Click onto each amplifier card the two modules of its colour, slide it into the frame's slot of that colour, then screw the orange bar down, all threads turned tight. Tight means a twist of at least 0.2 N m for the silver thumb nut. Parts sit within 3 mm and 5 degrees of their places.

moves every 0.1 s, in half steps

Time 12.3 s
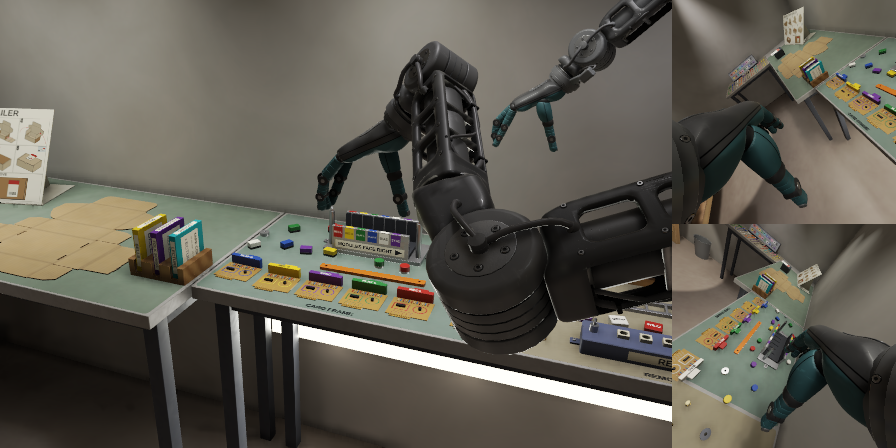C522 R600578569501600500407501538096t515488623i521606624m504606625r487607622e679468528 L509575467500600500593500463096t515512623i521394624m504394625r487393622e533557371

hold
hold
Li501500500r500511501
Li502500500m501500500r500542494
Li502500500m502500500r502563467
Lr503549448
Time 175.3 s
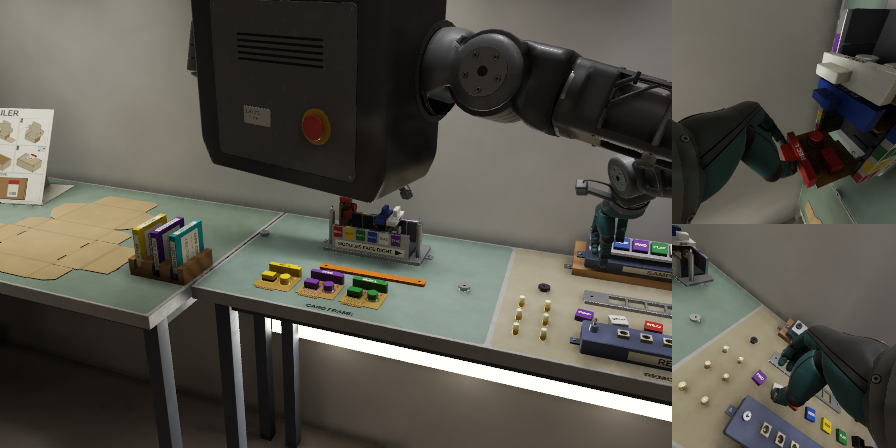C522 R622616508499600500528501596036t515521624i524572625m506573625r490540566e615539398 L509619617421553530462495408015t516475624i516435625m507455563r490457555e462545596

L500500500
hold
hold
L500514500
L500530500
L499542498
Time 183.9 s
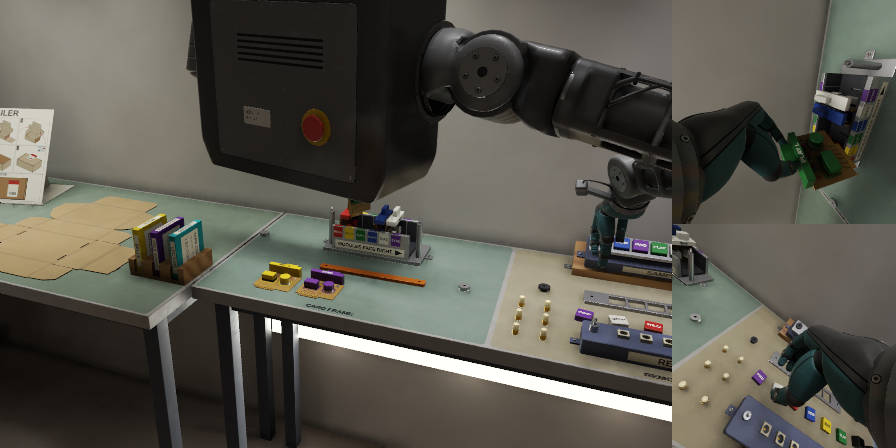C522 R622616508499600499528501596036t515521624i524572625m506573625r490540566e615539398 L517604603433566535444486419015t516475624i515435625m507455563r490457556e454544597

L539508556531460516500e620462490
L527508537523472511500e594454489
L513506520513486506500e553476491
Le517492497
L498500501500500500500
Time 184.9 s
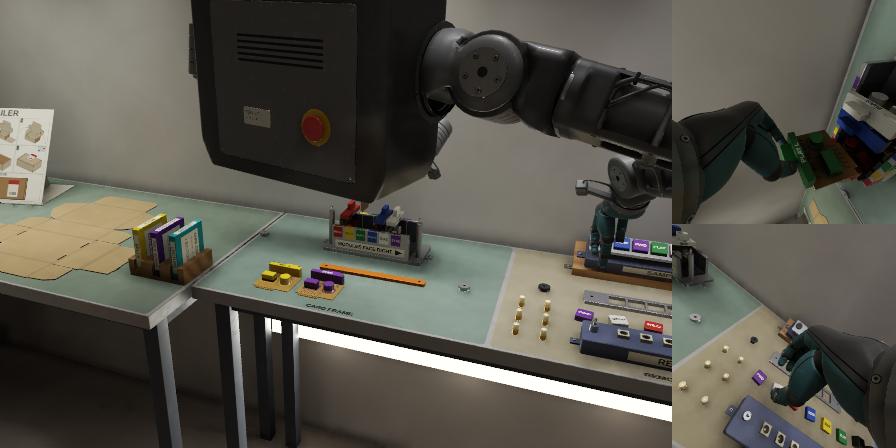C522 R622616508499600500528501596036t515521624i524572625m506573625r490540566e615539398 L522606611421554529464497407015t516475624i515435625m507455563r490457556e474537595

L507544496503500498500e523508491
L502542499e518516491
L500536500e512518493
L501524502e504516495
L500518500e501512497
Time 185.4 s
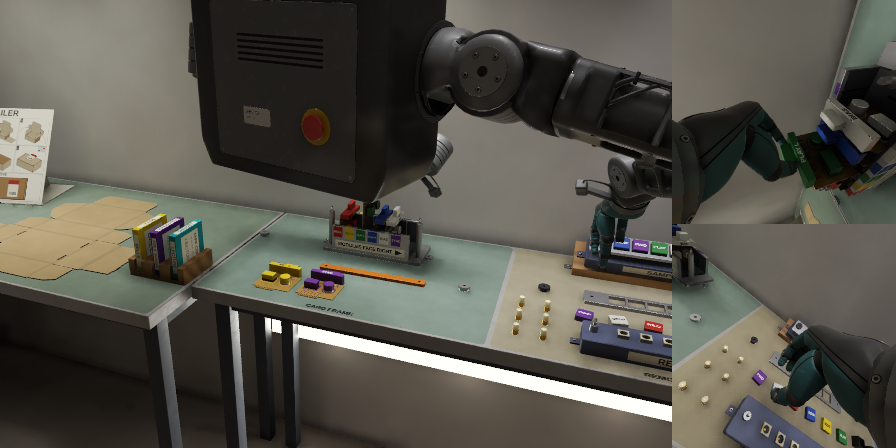C522 R622616508499600500528501596036t515521624i524572625m506573625r490540566e615539398 L523615611422554530464499407015t516475624i515435625m507455563r490457556e478541593

L500516500
L500516500
L500516500
L500510500
hold
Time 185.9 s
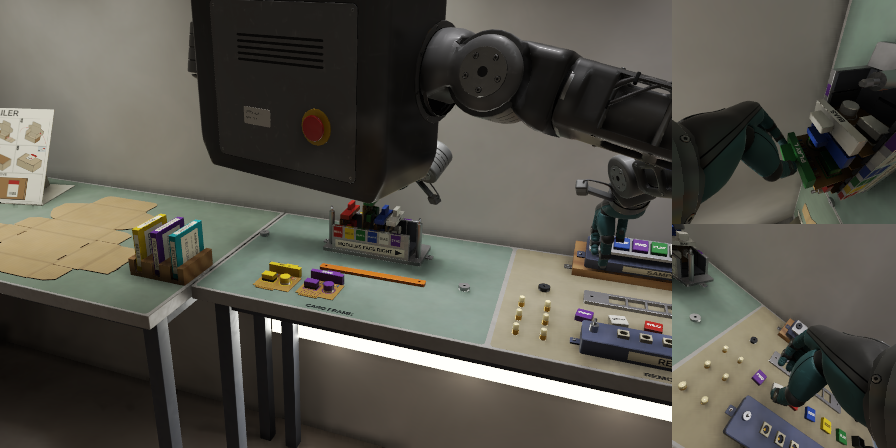C522 R622616508499600500528501596036t515521624i524572625m506573625r490540566e615539398 L523619611422554530464499407015t516475624i515435625m507455563r490457556e478543592

hold
hold
L500512500
L500528500
L502542499
L502544499
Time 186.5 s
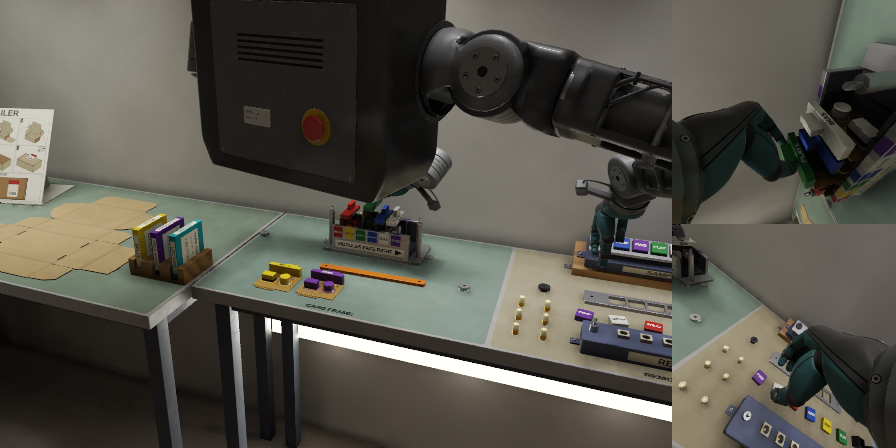C522 R622616508499600499528501596036t515521624i524572625m506573625r490540566e615539398 L523624611422554530464499407015t516475624i515435625m507455563r490457556e479546591

L500540500
L500534500
hold
L502506499
hold
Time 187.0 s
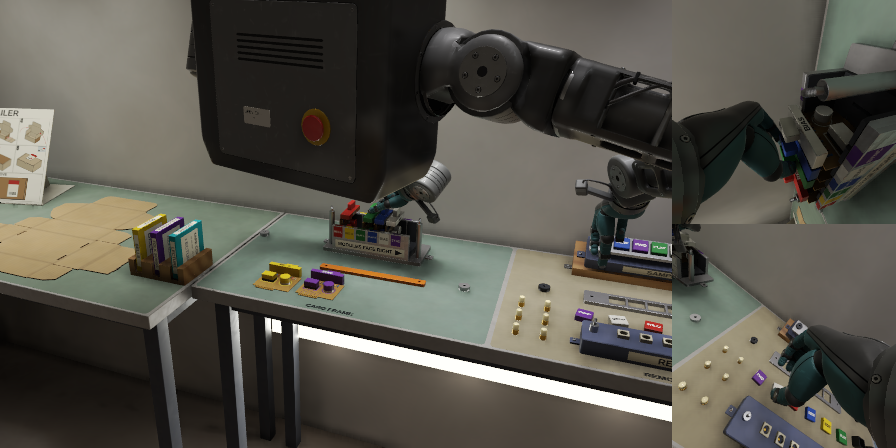C522 R622616508499600500528501596036t515521624i524572625m506573625r490540566e615539398 L523630611422554530464499407015t515475624i515435625m507455563r490457556e481550589

hold
L500500500t502483496i503517495
L500498500t501500500i500501500
L500496500t500502500i500498500
L500492500t500504500i500496500
L500478500t499508499i500490499m500501503r500501502e501482506
L500468500t500512499i500485499m500501507r500502506
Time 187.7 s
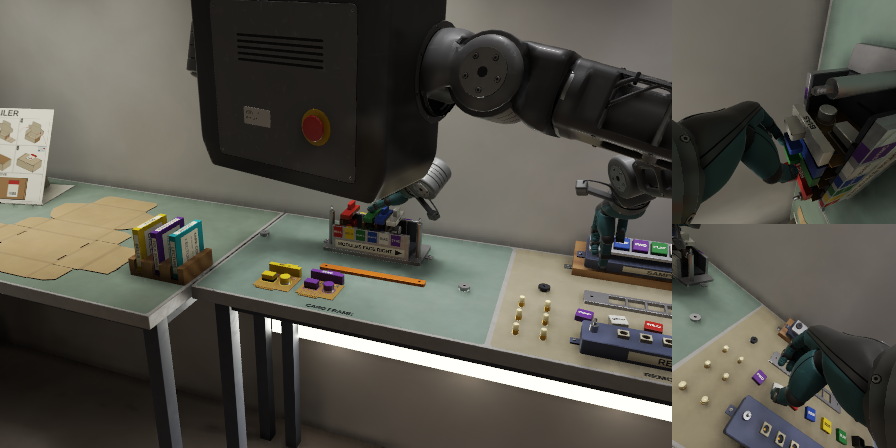C522 R622616508499600500528501596036t515521624i524572625m506573625r490540566e615539398 L523628611422554530463499407026t515482624i515426625m507456565r490458557e480548590

L500464500t500508500i500489500m500502507r500503507
L497468495497502499500i500496500m499500506r500502506
L489466486482514494500m499500505r500500504
L479466473467524488500t500499500r500500503
L469474465459532483500
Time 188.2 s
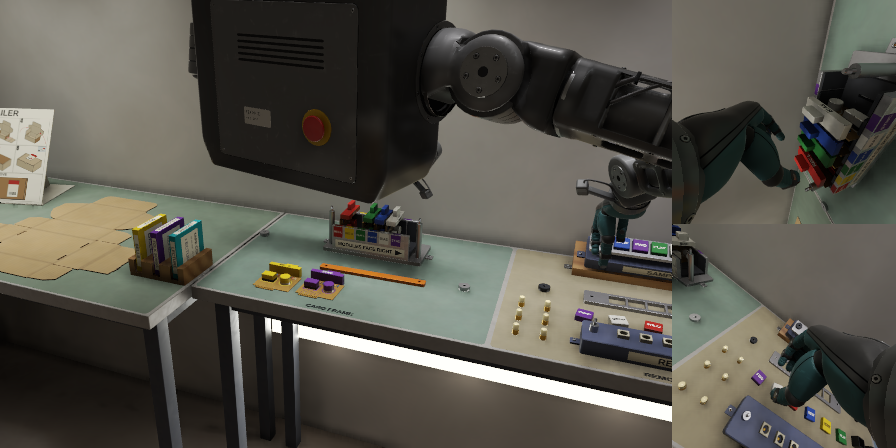C522 R622616508499600500528501596036t515521624i524572625m506573625r490540566e615539398 L521619607429563530453488413035t515488624i515419625m506457574r490460565e472541595

L467488457458532481500
L467502454456532482500e398472518
L468510456456532482500e400478509
L468516459456532482500e401482502
L468520459456532482500e401490495
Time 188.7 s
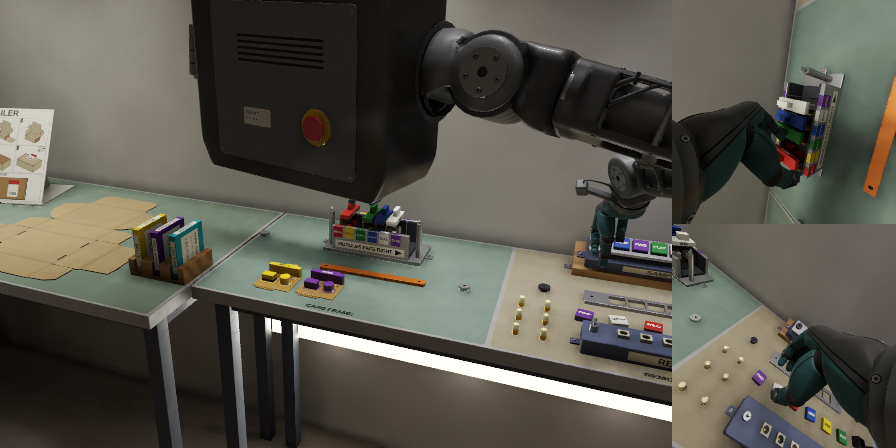C522 R622616508499600500528501596036t515521624i524572625m506573625r490540566e615539398 L514622595448583520427469438035t515488624i515419625m506457574r490460566e446534599

L471522459456532482500
L472524461457534484500
L471526464456534482500
L471530464456532482500
L472532466456532482500
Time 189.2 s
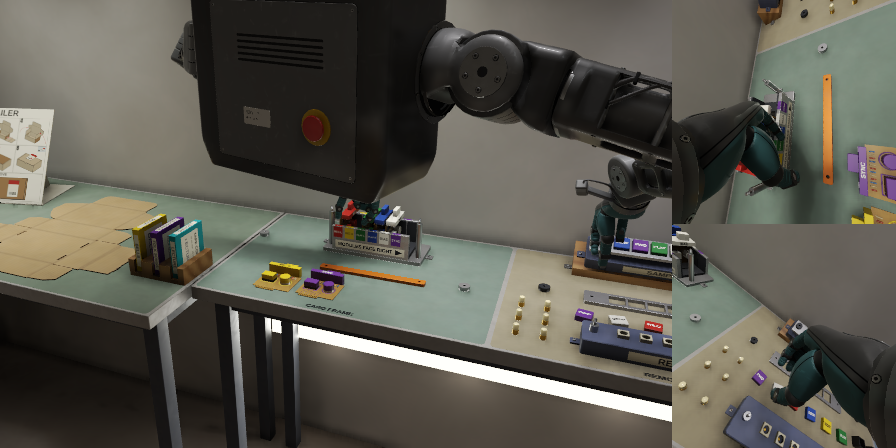C522 R622616508499600500528501596036t515521624i524572625m506573625r490540566e615539398 L507628585465594499410466475035t515488624i515419625m506457574r490460566e424534595

L474534465456532482500
L476536468456532482500
L476538468456534482500
L478538471456534482500
L478542471456534482500
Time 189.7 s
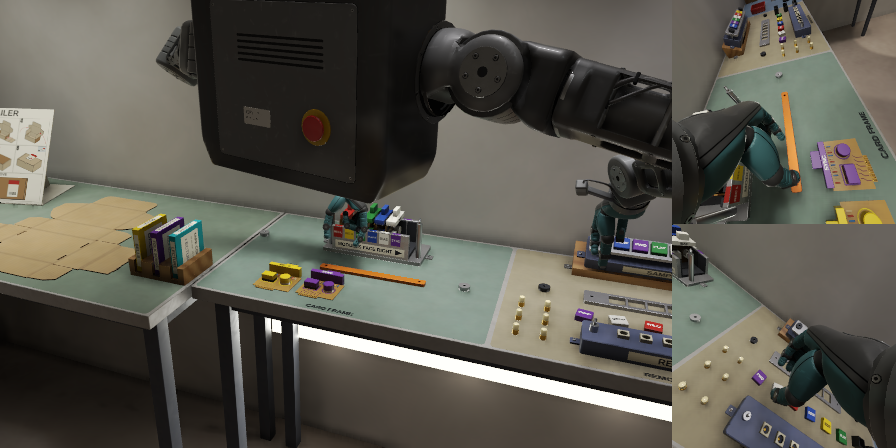C522 R622616508499600500528501596036t515521624i524572625m506573625r490540566e615539398 L502637576475593472403478512035t515488624i515419625m506457574r490460566e417536592

L482544474456532482500
L485546476458532481500
L492540484464526482500
L496532490473520486500
L500518496484512493500
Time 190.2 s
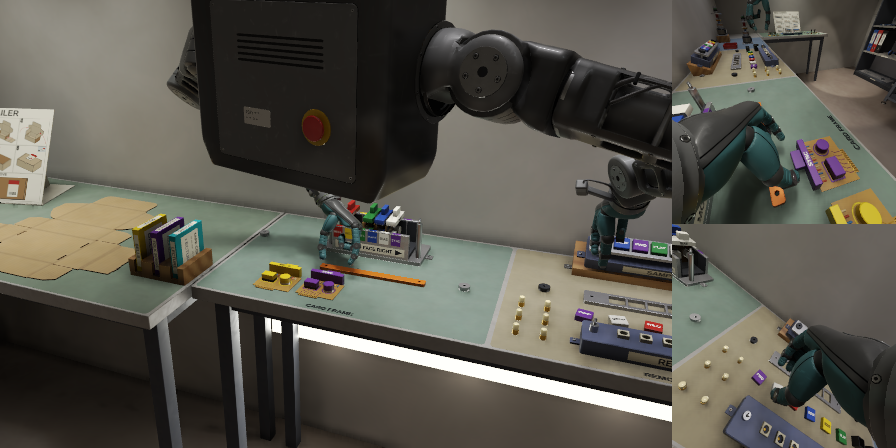C522 R622616508499600499528501596036t515521624i524572625m506573625r490540566e615539398 L499647571479584451407498537035t515488624i515419625m506457574r490460566e422549591

hold
hold
hold
L495518489t500495500i500505500
L492534479499498498500
L490538476t500495500i500505500e505514497
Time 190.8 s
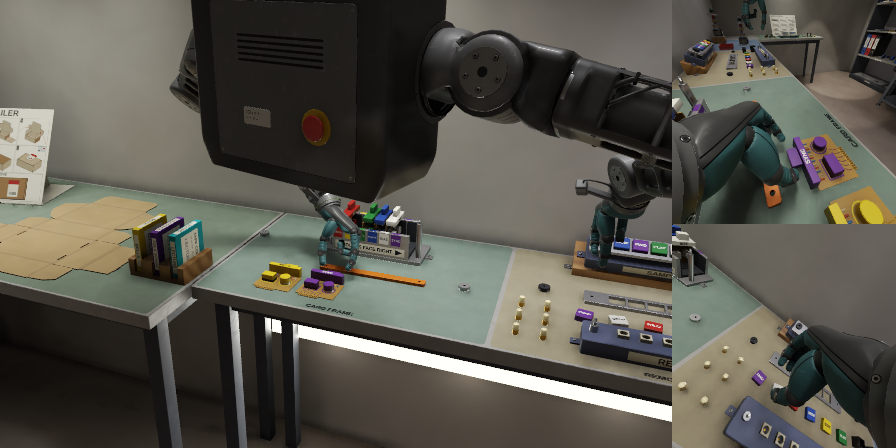C522 R622616508499600500528501596036t515521624i524572625m506573625r490540566e615539398 L498651569479584450408499538029t515484624i515423625m506457574r490460566e424552590

L493526485t500496500i500504500
Lt500497500i500505500
L499504498t500497500i500504500
Lt500496500i500504500
Lt500496500i500504500
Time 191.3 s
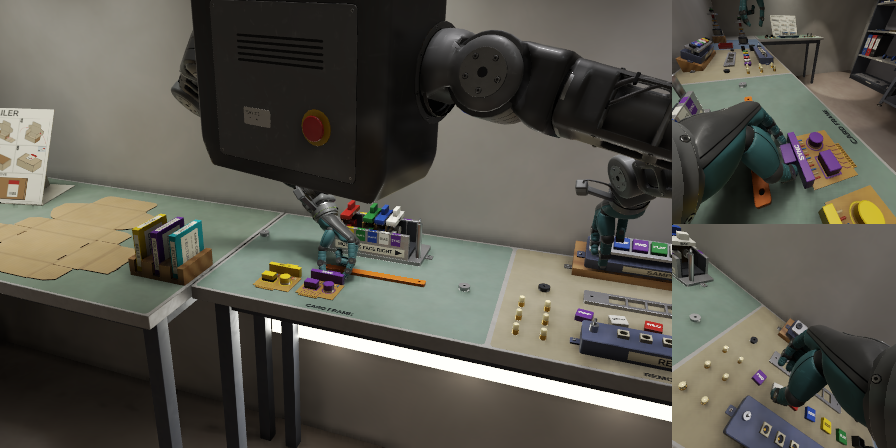C522 R622616508499600499528501596036t515521624i524572625m506573625r490540566e615539398 L497654567479584449407500538021t515479624i515428625m506457574r490460566e424553590

Lt500496500i500504500
Lt500496500i500504500
Lt500496500i500504500
Lt500495499i500505499
Lt501483496i502517495m500500498r500499498
L499492498506500499500t502472490i504528489m500500497r500500497
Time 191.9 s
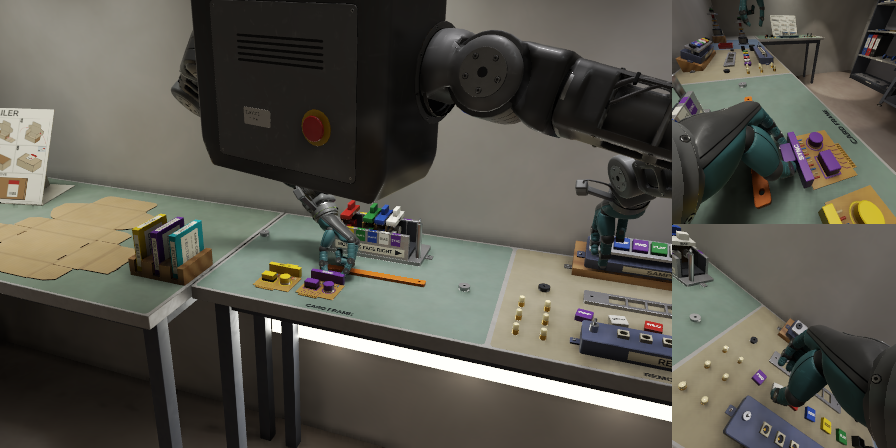C522 R622616508499600500528501596036t515521624i524572625m506573625r490540566e615539398 L497654567479584450407500538014t515474624i515433625m506457572r490459564e424553590

L498480497517500494500t503470489i505530488m500500497r500500497
L495462491530500488500t504469488i506531487m500500497r500500497
L490448483541500482500m500500497r500500497
L489438478545500482500m500500497r500500497
L490434476543502483500m500500497r500499497e439440481
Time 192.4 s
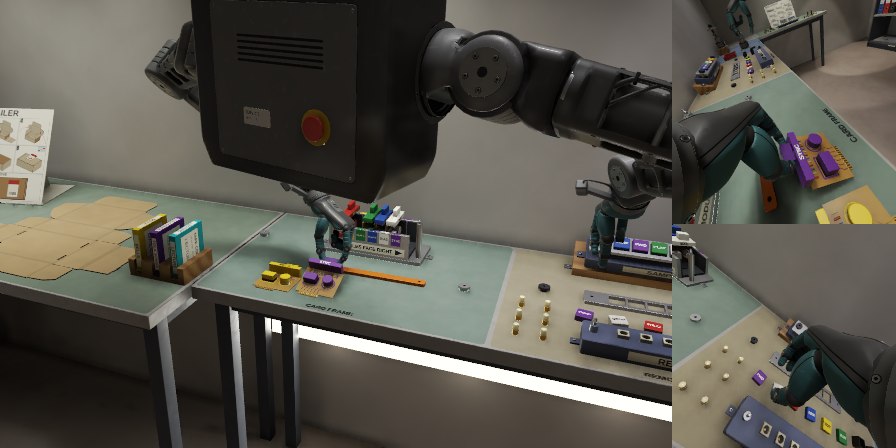C522 R622616508499600500528501596036t515521624i524572625m506573625r490540566e615539398 L496643565490597478407499537013t515473624i515433625m506457567r490460560e412542588

L490434476539502483500e442450474
L497438480532498487500t503470489m500500497r500499498e449462475
L509448488523492495500e472478484
L525456499518486503500m500499498r500499498e498488501
L537462508519478507500
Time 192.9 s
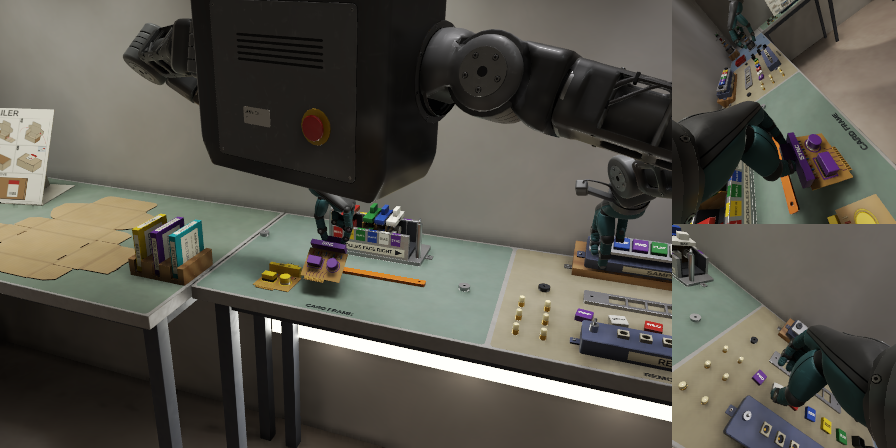C522 R622616508499600500528501596036t515521624i524572625m506573625r490540566e615539398 L498630562495600500405495531014t515473624i515433625m506456564r490458556e403534584

L546464510522470510500
L551464511525464510500
L564460520532458513500
L575456527535452516500
L581456533537448515500
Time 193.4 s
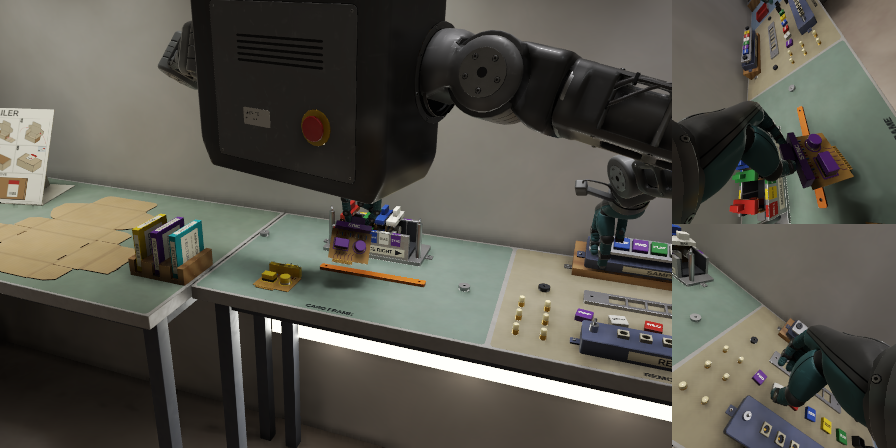C522 R622616508499600499528501596036t515521624i524572625m506573625r490540566e615539398 L513620568480596521402480495014t515473624i515433625m506456564r490458556e418538592

L580460538539448514500e652518541
L576462545540448515500e660510529
L575464550541448517500
L571468555539448518500
L566470558538448519500
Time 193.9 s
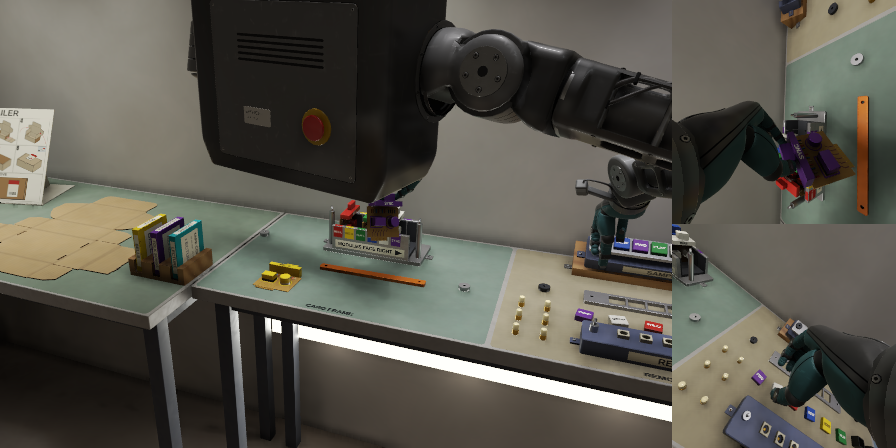C522 R622616508500600499528501596036t515521624i524572625m506573625r490540566e615540398 L530611581454581537419478446014t516473624i515433625m506456564r490458556e455542598

L561472566538448517500
L557476571538450517500e616500471
L551482576539450518500t502470488m500499499r500499500e611484467
L544488576536452518500e614466461
L533496566533458515500e593474460
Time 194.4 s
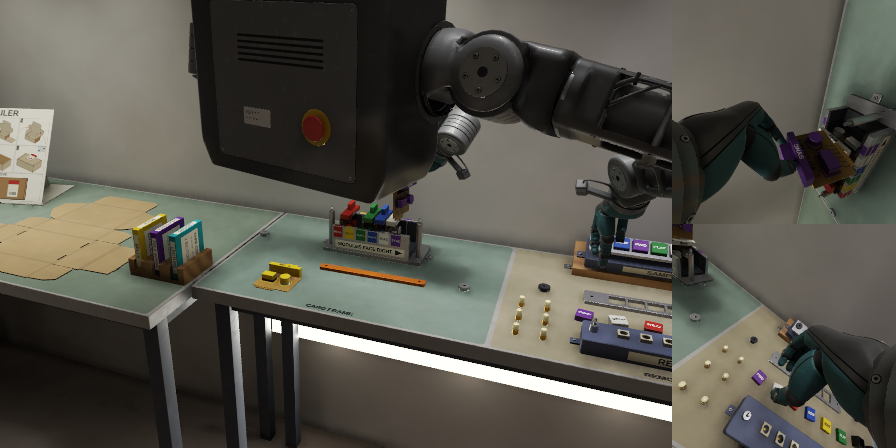C522 R622616508499600499528501596036t515521624i524572625m506573625r490540566e615539398 L542605599427560533453492412014t515473624i515433625m506455563r490457556e485540590

L520504549525468510500e567494464
L507508524513484506500
hold
hold
L500500500
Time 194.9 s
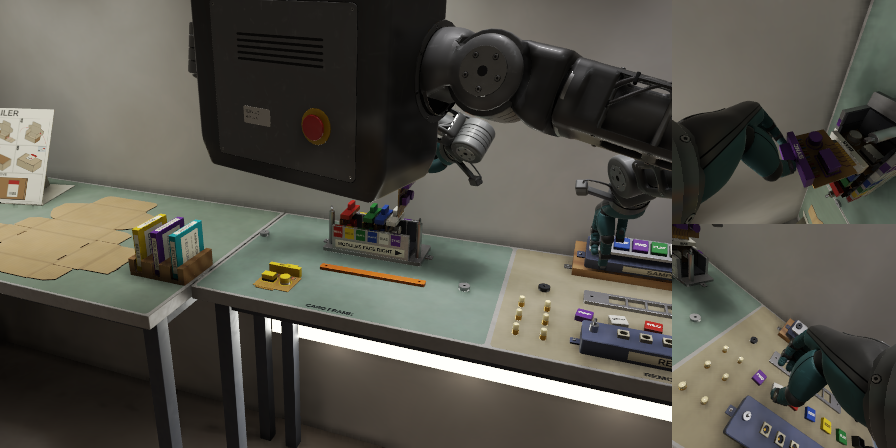C522 R622616508499600500528501596036t515521624i524572625m506573625r490540566e615539398 L544606603422554530463498407014t515473624i515433625m506455563r490457556e493539585

hold
L502510499502500499500
L502526499
L501540497502502499500
L499542498
L498536501t501470489
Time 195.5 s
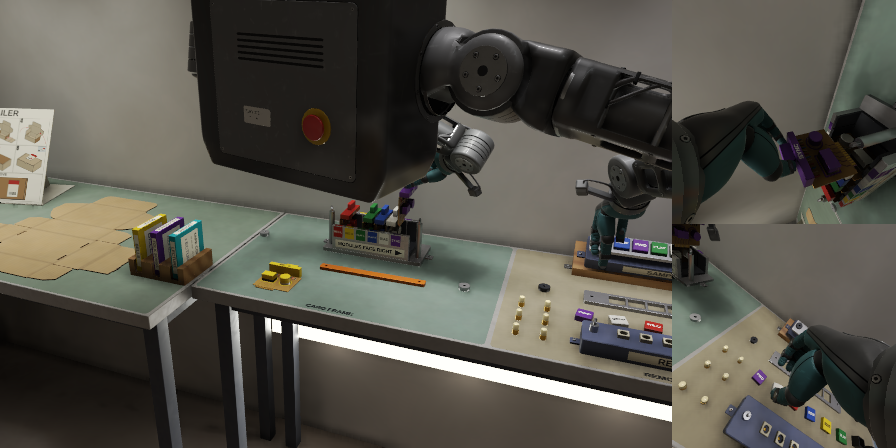C522 R622616508499600499528501596036t515521624i524572625m506573625r490540566e615539398 L544612603422554531462499408014t515473624i515433625m506455563r490457556e494543584

L500528500
L502520499
L502518499
L500516500
L500516500
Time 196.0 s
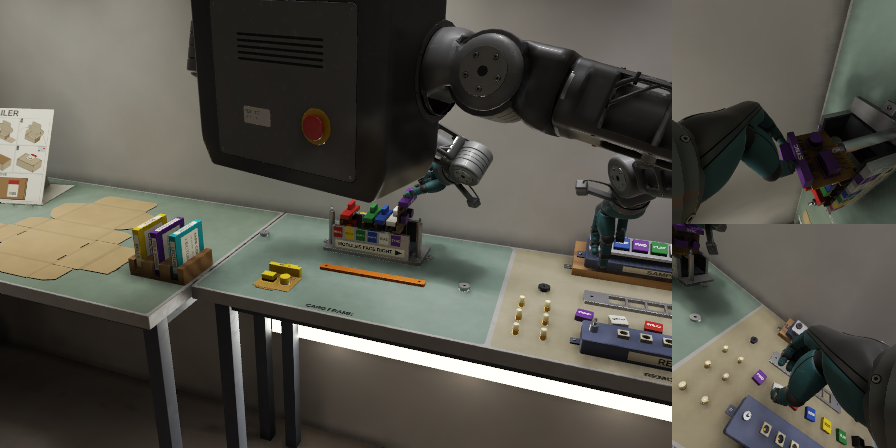C522 R622616508499600500528501596036t515521624i524572625m506573625r490540566e615539398 L544618603422554532462499408014t514473624i515433625m506455563r490457556e495547582

L500512500
L499508498501500502500
hold
hold
L498494497
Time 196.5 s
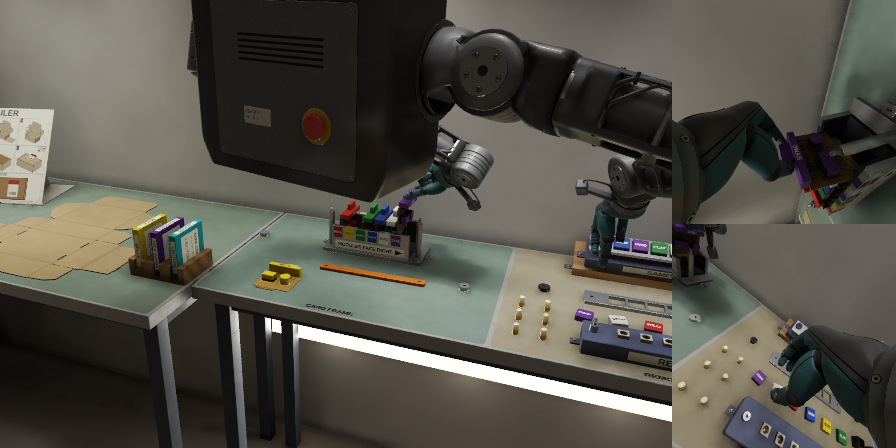C522 R622616508499600500528501596036t515521624i524572625m506573625r490540566e615539398 L544619603422554532462500407014t513473624i515433625m506455563r490457556e496547581

L498484497
L498474497
L498472501
L499480503
Le505488501
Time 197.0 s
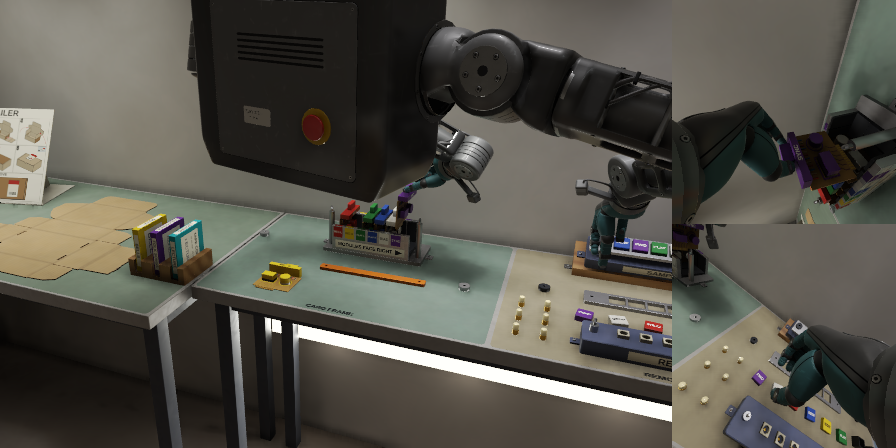C522 R622616508499600500528501596036t515521624i524572625m506573625r490540566e615539398 L544614603422554532462500408014t513473624i515433625m506455563r490457556e494545583

hold
Lt504470489
hold
L502500499502498499500
L503502498505494497500
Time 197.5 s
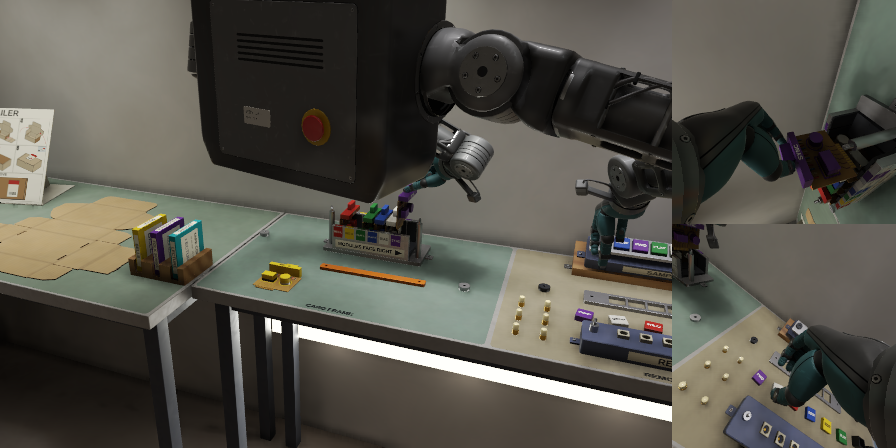C522 R622616508499600500528501596036t515521624i524572625m506573625r490540566e615539398 L544614603422554532462500407014t514473624i515433625m506455563r490457556e495544583

L503506498508494498500
L502508499
L500508500
L500508500
L500510500
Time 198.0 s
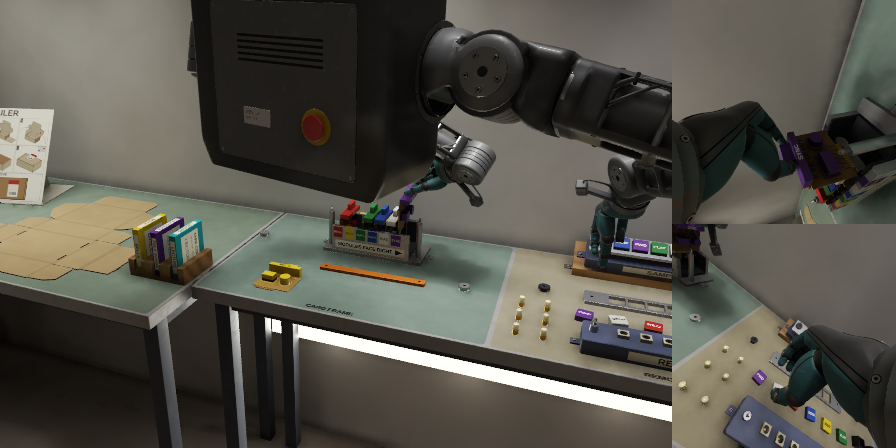C522 R622616508499600500528501596036t515521624i524572625m506573625r490540566e615539398 L544616603421553532465504406014t514473624i515433625m506455563r490457556e497546581

L502514499499500498500
L500514500
L500516500
L498514501
L500508500
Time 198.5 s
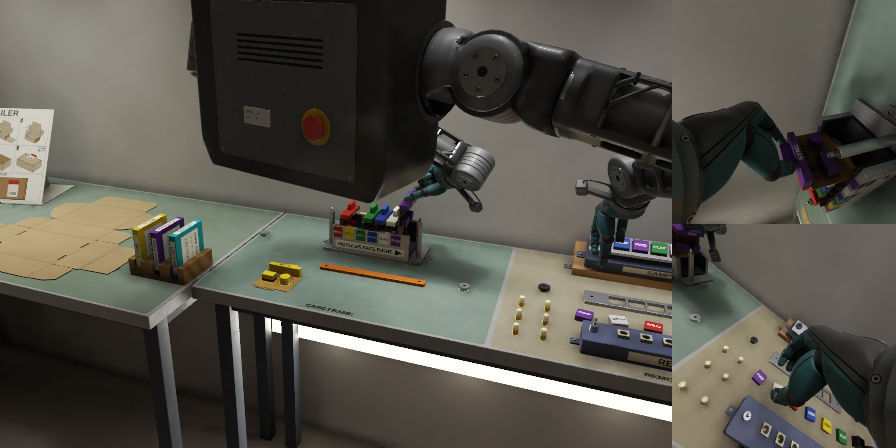C522 R622616508499600500528501596036t515521624i524572625m506573625r490540566e615539398 L544619602422554531465503406014t514473624i515433625m506455563r490457556e497548580

hold
hold
hold
L500512500
L500526500
L500540500
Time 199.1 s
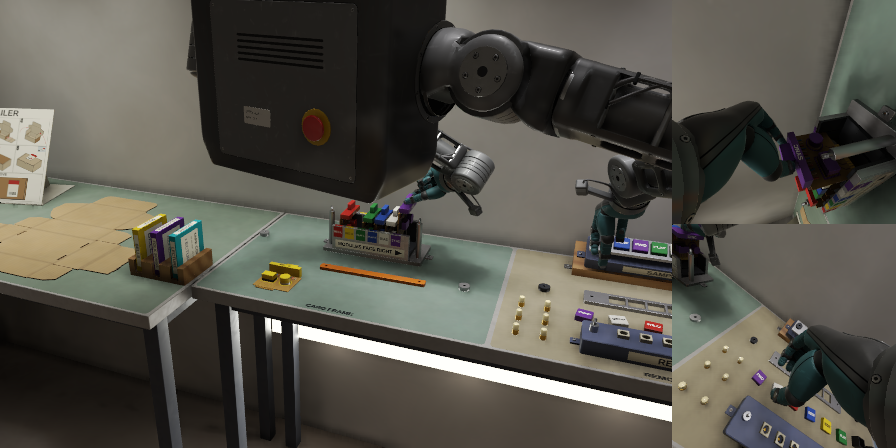C522 R622616508499600500528501596036t515521624i524572625m506573625r490540566e615539398 L544622602422554531465503406014t514473624i515433625m506455563r490457556e497550579

L502544499
L500542500
L500534500
L500520500
hold
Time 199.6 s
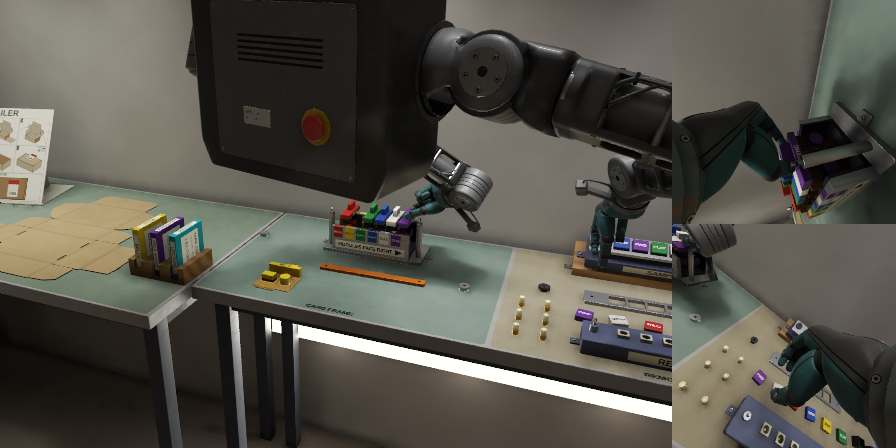C522 R622616508499600499528501596036t515521624i524572625m506573625r490540566e615539398 L544631603422554531465503406014t513473624i515433625m506455563r490457556e499555576

hold
Lt506469489
hold
Lt503484496i503516496
L500498500t499500500i500500501
L500496500t500502500i500498500
L500494500t500504500i500496500
L500486500t500510499i500490499m500501503r500501502
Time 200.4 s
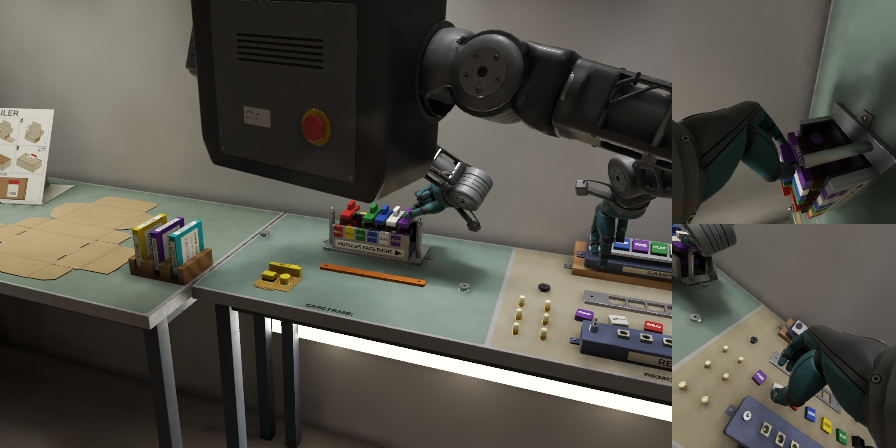C522 R622616508499600500528501596036t515521624i524572625m506573625r490540566e615539398 L544630603422554531465503406019t513477624i515430625m506455563r490457556e498555576

L500472500t501514500i500486500m500501506r500502506
L497464499t501509500i500492500m500500506r500503507
L492460498m500500506r500502506e489470521
L477462493491508496500t501500500m500500505r500501504
L453464489473520491500m500501504
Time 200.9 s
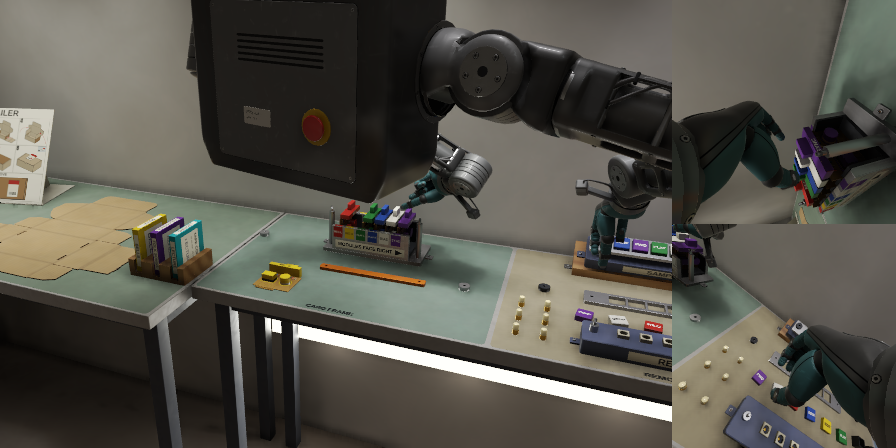C522 R622616508499600500528501596036t515521624i524572625m506573625r490540566e615539398 L543622602423555532463502407036t514488624i515419625m506456571r490460564e495549581

L432474485460530485500
L423486481457532484500r500500501
L423498477456534482500m500500501
L425506478456534482500e360468539
L422510480456534482500e356468525
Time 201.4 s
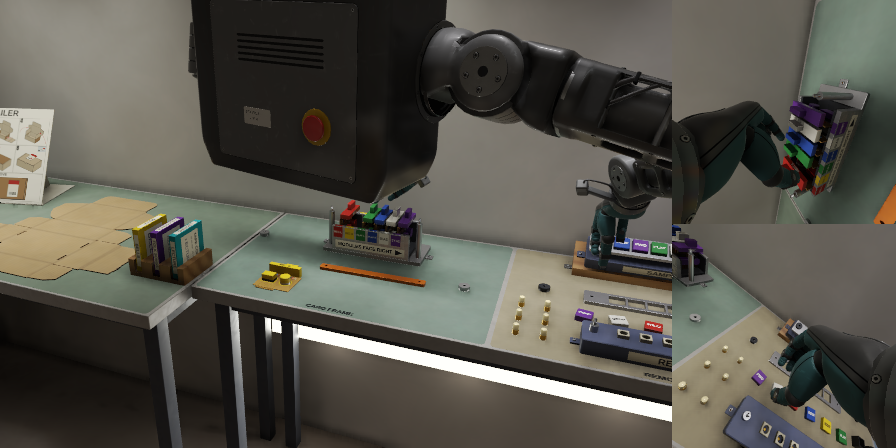C522 R622616508499600500528501596036t515521624i524572625m506573625r490540566e615539398 L526620596441576527437479425035t515488624i515419625m506457574r490460566e462539597

L423514481456534485500
L425518480456534485500
L426522482456532485500
L426524482455532483500
L429526483456534482500
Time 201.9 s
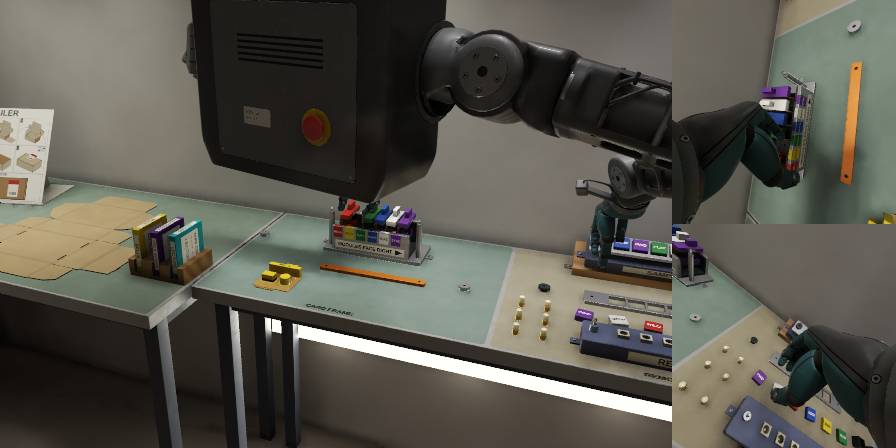C522 R622616508499600500528501596036t515521624i524572625m506573625r490540566e615539398 L507625591459591510416467457035t515488624i515419625m506457574r490460566e426534596

L429528483456534482500
L430530482455534483500
L432532485456532482500
L436532487459532483500
L438534486460532485500
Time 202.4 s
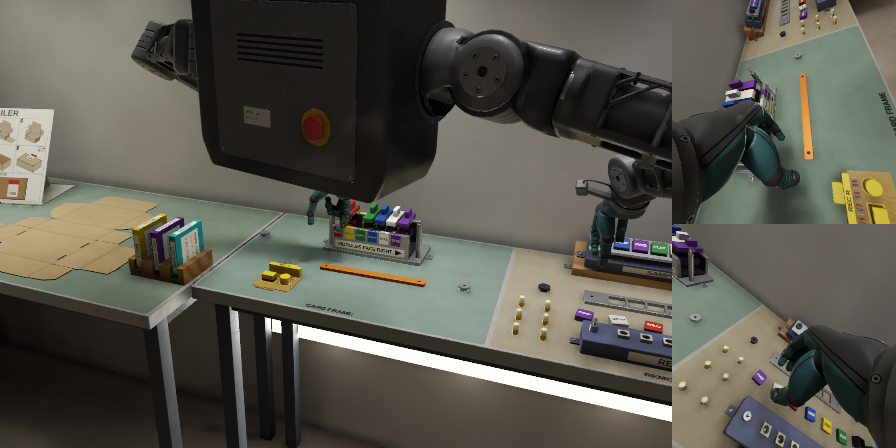C522 R622616508499600500528501596036t515521624i524572625m506573625r490540566e615539398 L491632586473595484404472495035t515488624i515419625m506457574r490460566e405532586

L441536484457532484500
L443540483457534484500
L444546485456534482500
L452548487458532481500
L466546490465526484500
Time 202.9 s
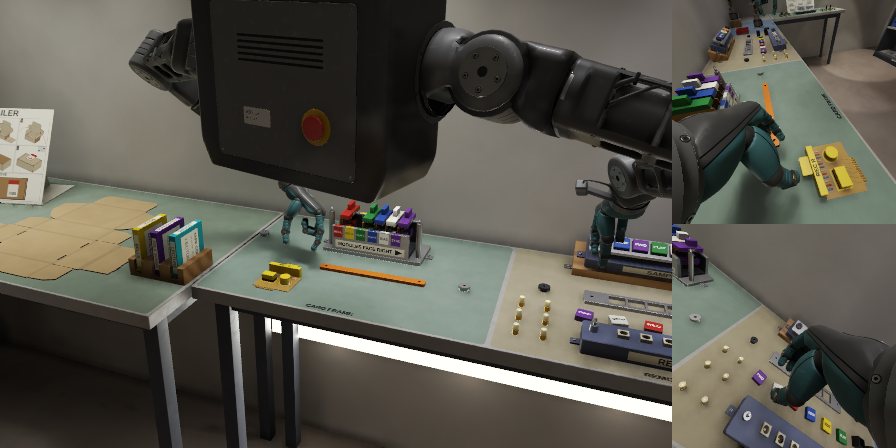C522 R622616508499600500528501596036t515521624i524572625m506573625r490540566e615539398 L476643581478588458405490529035t515488624i515419625m506457574r490460566e406538585

L481536493475520490500
L493520497487512494500
L499506498496504498500
hold
hold
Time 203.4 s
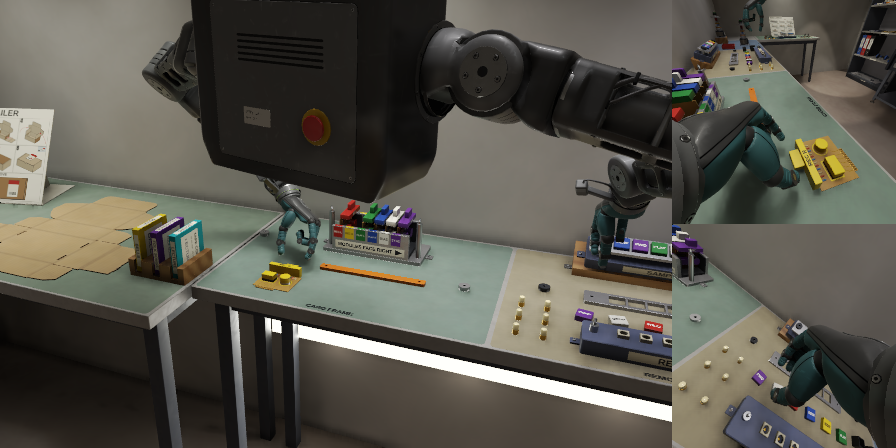C522 R622616508499600500528501596036t515521624i524572625m506573625r490540566e615539398 L474647580479584450407499538035t515488624i515419625m506457574r490460566e411543587

L496518490t500497500i500502500
L493536481500498500500t500495500i500505500
L493538476t500495500i500505500
L495524484t500496500i500505500
L499512494t500496500i500505500
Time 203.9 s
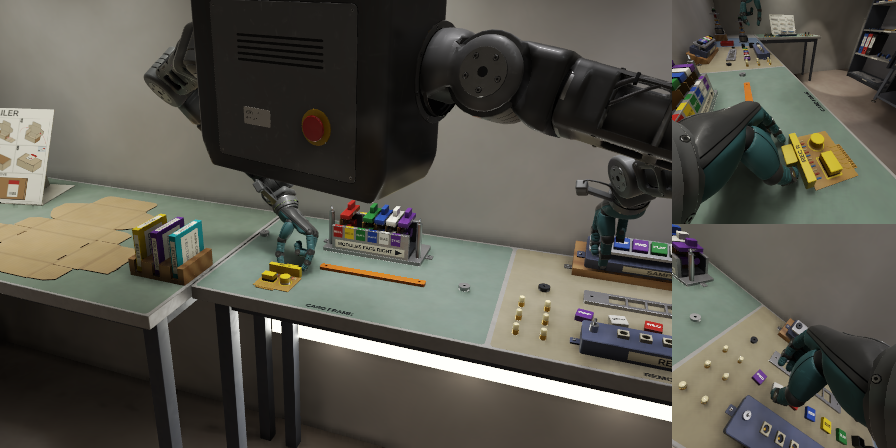C522 R622616508499600499528501596036t515521624i524572625m506573625r490540566e615539398 L473653576479584450407499537027t515483624i515424625m506457574r490460566e411546587

L499504498i500505500
Lt500497500i500505500
Lt500497500i500505500
Lt500496500i500505500
Li500505500
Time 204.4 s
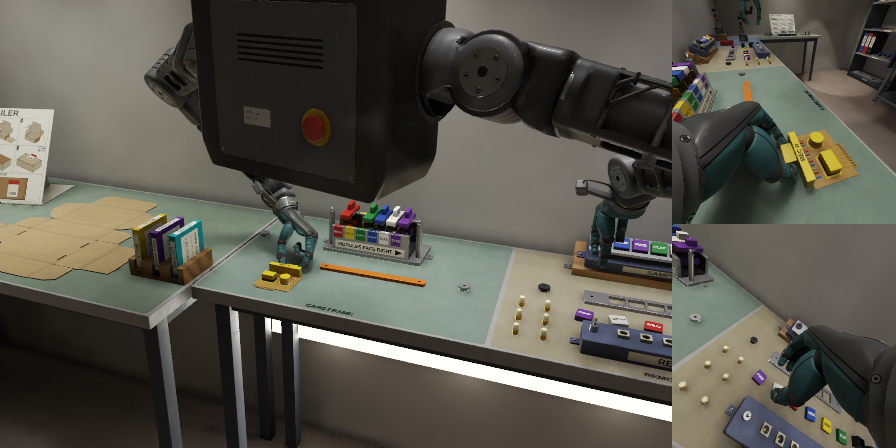C522 R622616508499600500528501596036t515521624i524572625m506573625r490540566e615539398 L472654576479584450407499537019t515478624i515431626m506457574r490460566e412547587

Lt500496500i500506500
Lt500496499i501506498
Lt501483496i503517495m500500497r500499498
L499494498505500497500t502472491i504527489r500500497
L497480495515500493500t503468489i505529488m500500497r500500497
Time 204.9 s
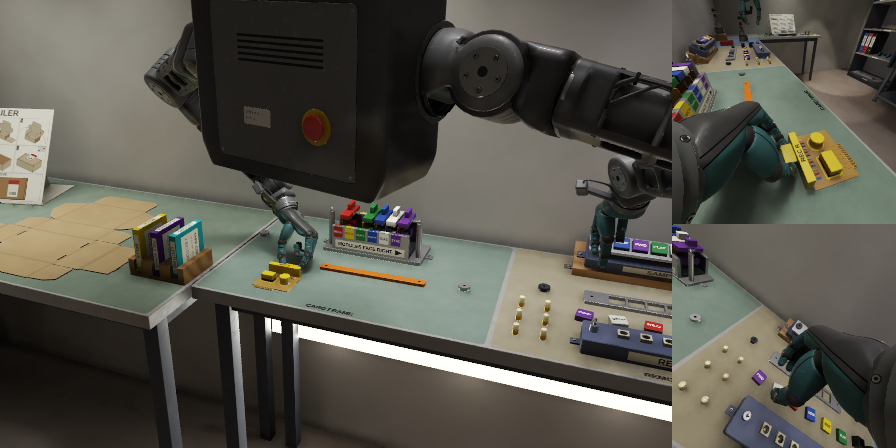C522 R622616508499600500528501596036t515521624i524572625m506573625r490540566e615539398 L472654576480585451407499537015t515476624i515435625m506456572r490460564e411546586

L494462490529500489500t504468488i506530487m500500497r500500497
L491446485542500484500m500500497r500500497
L488430477550500479500t503468489m500500497r500500497
L487414468556500477500t503469489m500500497r500499497
L496414470548498482500
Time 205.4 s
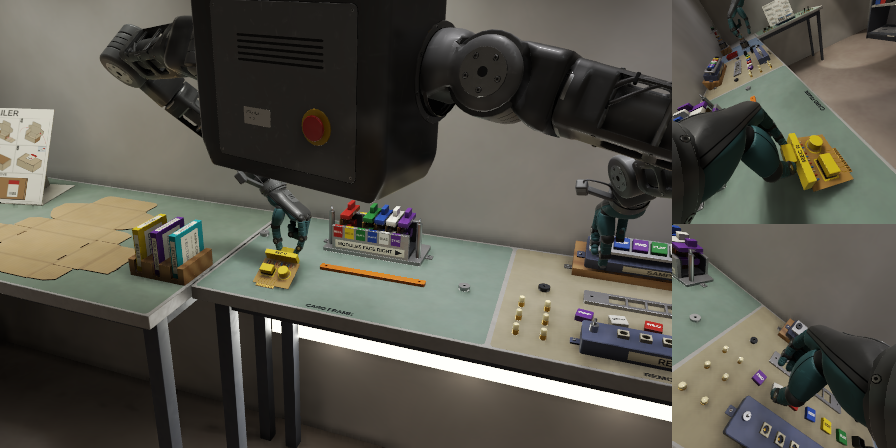C522 R622616508499600500528501596036t515521624i524572625m506573625r490540566e615539398 L471640573492598484407498537015t515475624i515435625m506456567r490459559e391532574

L511430484531492490500m500500497r500499497
L526450500520486502500
L537460508520478509500
L543462509521472511500m500499498r500499499
L547462511523466511500
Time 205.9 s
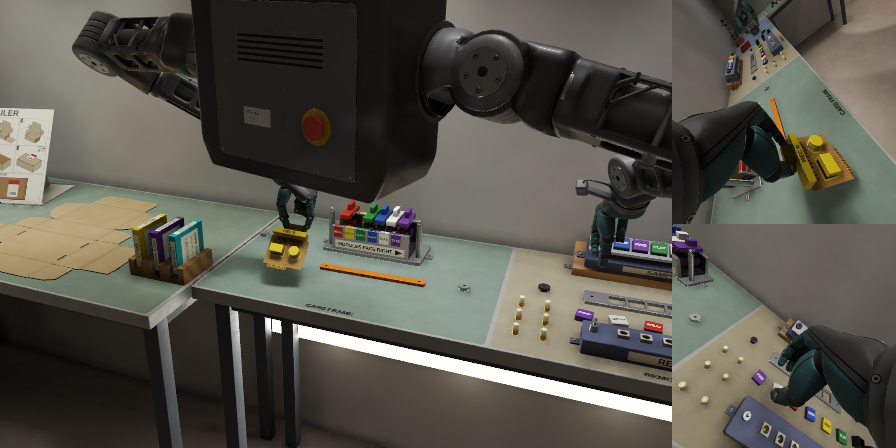C522 R622616508499600499528501596036t515521624i524572625m506573625r490540566e615539398 L477626572492599506403490523015t515475624i515435625m507456564r490458556e384527567

L551460518526462512500
L557460524531460512500
L565458530533458512500
L572454538536452513500e594532585
L575454546539448514500
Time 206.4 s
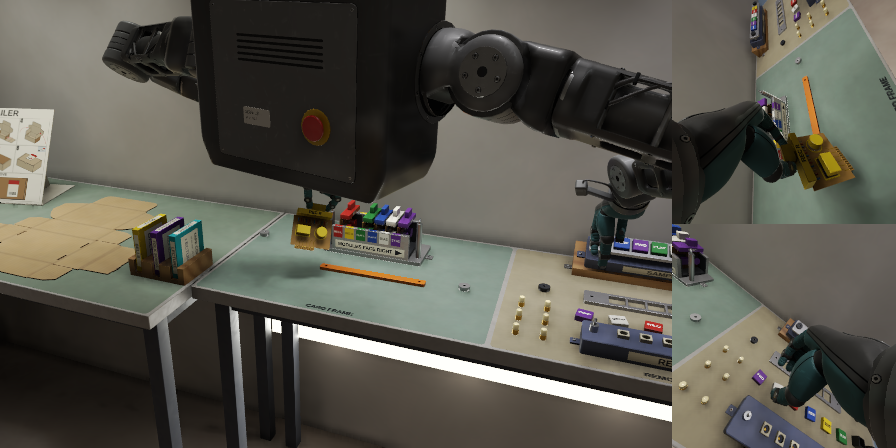C522 R622616508499600499528501596036t515521624i524572625m506573625r490540566e615539398 L491616579475593526404478484015t515475624i515435625m507455563r490457556e397533580

L572456552542448514500
L568460554540448515500
L564464559538448517500
L561468566539448518500e650520542
L556474573539448518500e640514527
